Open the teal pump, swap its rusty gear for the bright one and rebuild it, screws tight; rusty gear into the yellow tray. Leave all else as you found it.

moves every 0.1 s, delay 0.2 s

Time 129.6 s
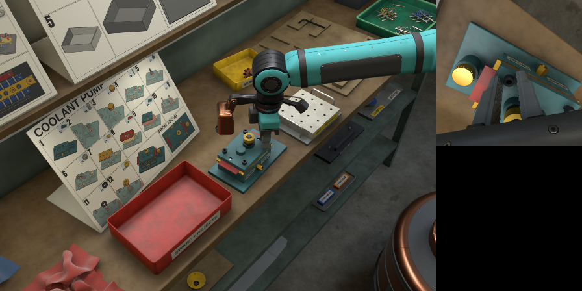C546 R536723468500600500506500400016

R510498503
R503498506
R495498506
R488499505
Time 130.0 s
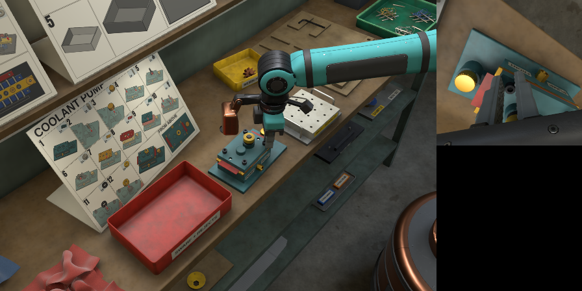C546 R539723469499600501507501400014

R485499504
R486499502
R492499499
R499499496
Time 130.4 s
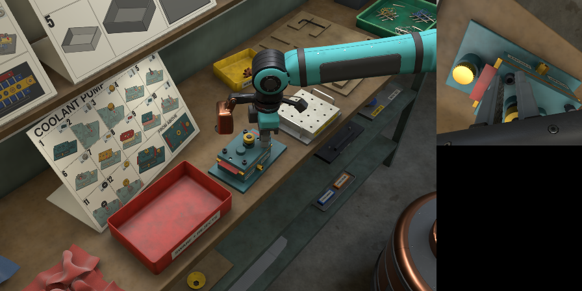C546 R534723469500600499507499400016

R507498496
R514498496
R517498498
R516499500
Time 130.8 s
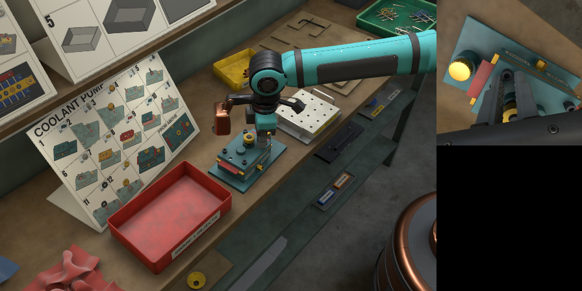C546 R535723468500600500506500400015

R511498503
R504498506
R494498507
R488499506
